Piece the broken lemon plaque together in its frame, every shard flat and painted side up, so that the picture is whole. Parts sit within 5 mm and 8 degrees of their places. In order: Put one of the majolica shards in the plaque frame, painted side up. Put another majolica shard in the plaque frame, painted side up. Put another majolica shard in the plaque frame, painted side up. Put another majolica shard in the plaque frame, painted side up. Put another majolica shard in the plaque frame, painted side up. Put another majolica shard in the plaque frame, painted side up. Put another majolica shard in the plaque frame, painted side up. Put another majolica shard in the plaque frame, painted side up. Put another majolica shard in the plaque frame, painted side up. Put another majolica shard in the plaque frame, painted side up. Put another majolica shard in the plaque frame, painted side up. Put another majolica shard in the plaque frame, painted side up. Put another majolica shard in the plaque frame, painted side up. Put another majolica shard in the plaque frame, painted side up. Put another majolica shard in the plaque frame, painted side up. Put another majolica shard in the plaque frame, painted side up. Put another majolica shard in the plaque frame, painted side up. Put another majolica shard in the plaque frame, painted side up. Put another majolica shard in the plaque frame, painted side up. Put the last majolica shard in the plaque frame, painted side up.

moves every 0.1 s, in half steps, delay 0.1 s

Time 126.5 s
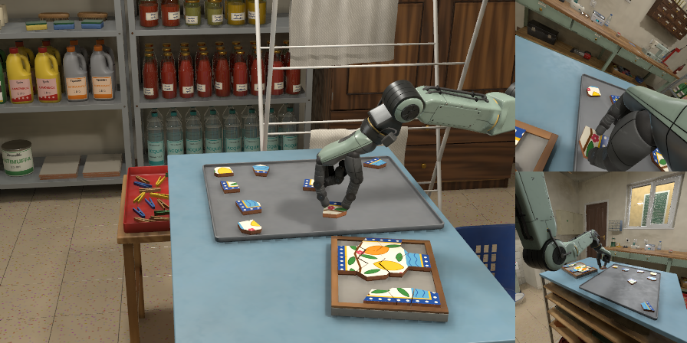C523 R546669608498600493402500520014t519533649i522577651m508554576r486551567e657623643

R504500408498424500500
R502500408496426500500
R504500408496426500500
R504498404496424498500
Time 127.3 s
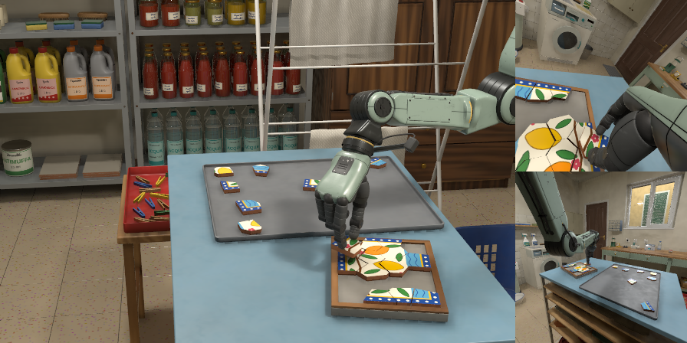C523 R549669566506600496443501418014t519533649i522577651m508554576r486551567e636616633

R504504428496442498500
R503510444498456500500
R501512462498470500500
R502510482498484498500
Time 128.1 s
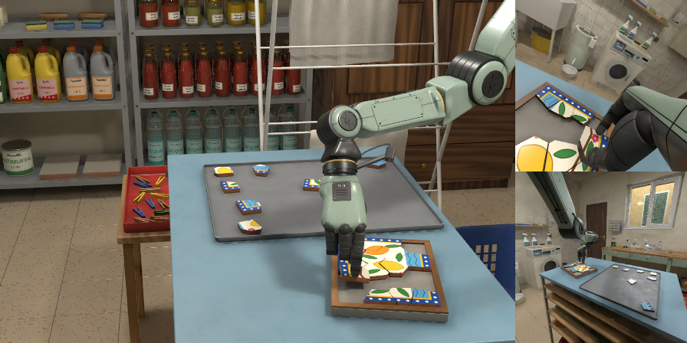C523 R550672548509600499491500400014t519533649i522577651m508554576r486551567e617602620

R498502500500504496500
R494506500498510488500
R494508500498510488500
R496508500
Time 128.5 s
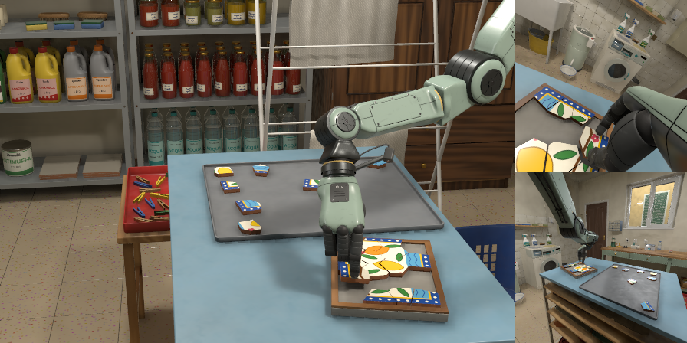C523 R550672548513599498487499401014t519533649i522577651m508554576r486551567e616600620

R498510500500502498500
R500510500
R502510502
R500506504
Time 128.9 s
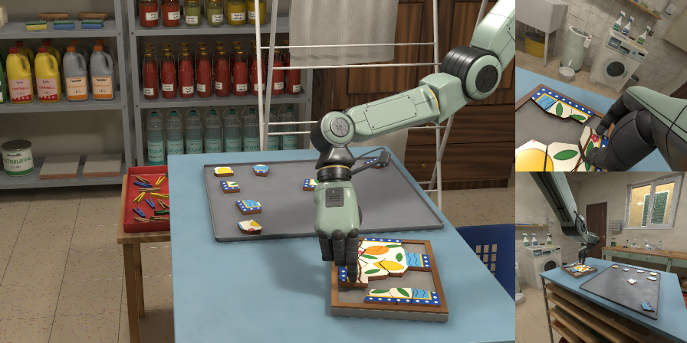C523 R549675548516599497485500401014t519533649i522577651m508554576r486551567e614598619

R498504506
R498502506
R498502504
hold
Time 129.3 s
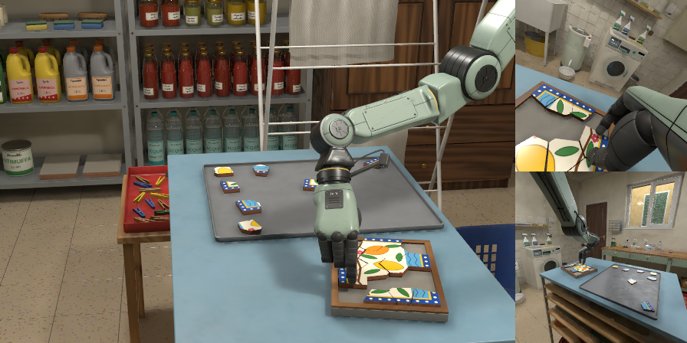C523 R549676549516599497485500401014t519533649i522577651m508554576r486551567e613599619

hold
hold
Rt502518495i501483494m500499501r500500501
Rt501510497i500492497m500499506r500498506
Rt501501499i499501499m500499510r500499506
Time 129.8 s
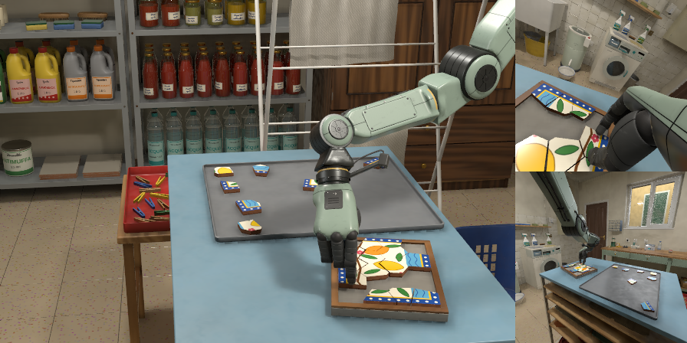C523 R549676549516599497485500401014t519533649i522577651m508554576r486551568e613598619

Rt501499500i499504500m500499507r500497509
Rt501498500m500500503r500499507
Rt500498500i499503500m500500503r500499505
R500492500
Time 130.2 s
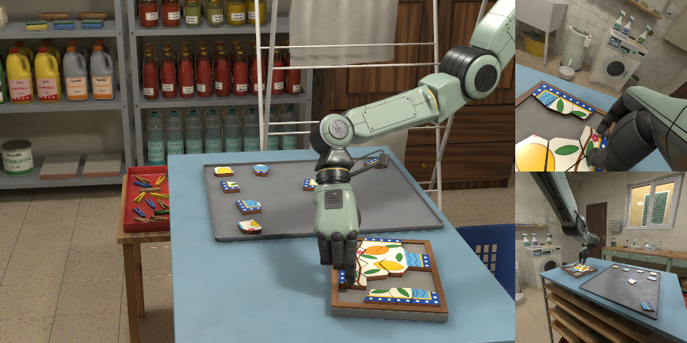C523 R549676549516599497485500401016t520532649i521581650m508553585r487548578e613598619

R502480500t500501500i500499500
R500472508t500497500i500502500m500500502
R501474520i500503500m500500502
R497482542i499503500
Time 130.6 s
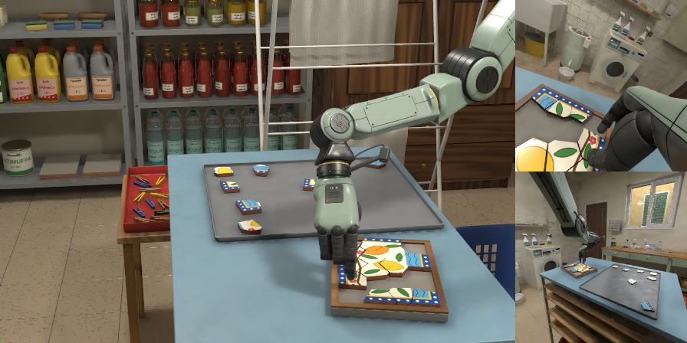C523 R549672549516599497485499401017t520531649i520582650m508552588r487548579e615600620

R494492566
R492498592500500500500t500499500
R491500610
R491502620
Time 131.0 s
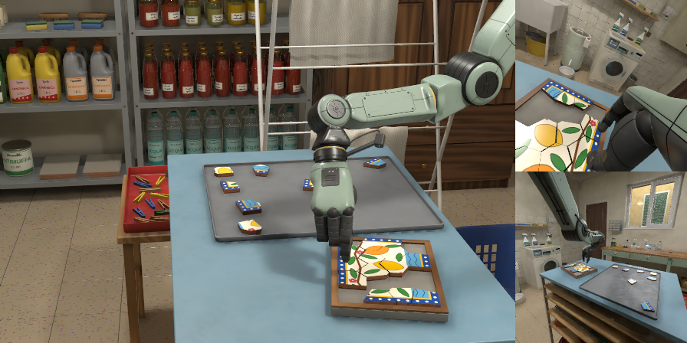C523 R547670563515599497485499401022t519528649i520585650m508553589r487548579e618605628

R489502624502498502500
R489500624
R491500624502500502500
R491502624502500502500
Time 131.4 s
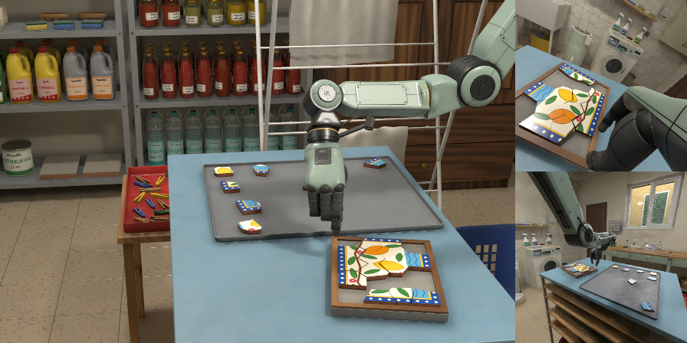C523 R545670590513599497485499401022t519528649i520585650m508553589r487548579e621609640

R489500622
R489500622502498502500
R489500622
R489500622504500502500
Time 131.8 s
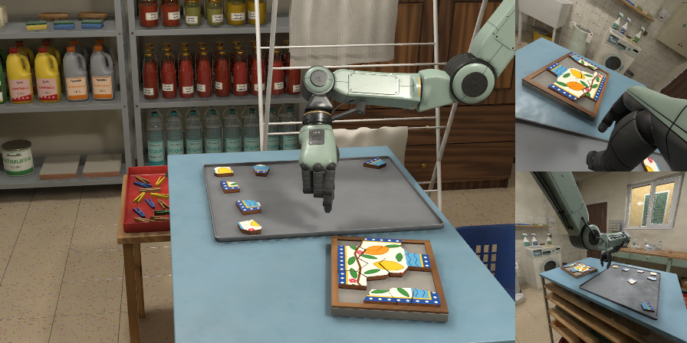C523 R543670617511599497485499401022t519528649i520585650m508553589r487548579e621610650

R489500624
R489500624502500502500
R489500622502500502500
R489504612
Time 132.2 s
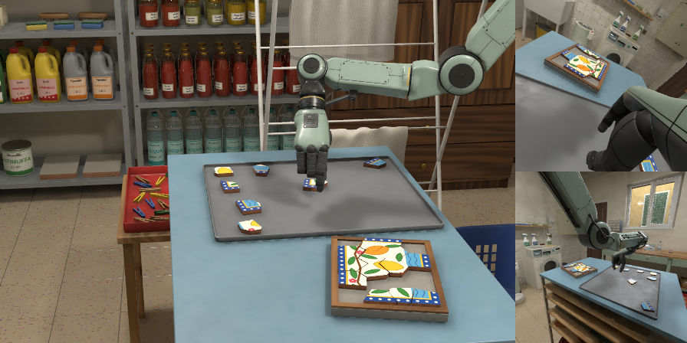C523 R540670644509600498485499401022t519528649i520585650m508553589r487548579e619608661

R492512596
R494518572
R495518544
R497510522
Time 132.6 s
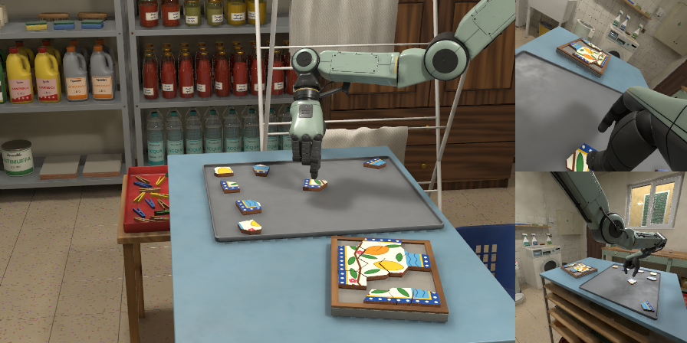C523 R538672665509600498485499401022t519527649i520585650m508553589r487548579e613602671

R500504508502500502500
hold
hold
R500502500
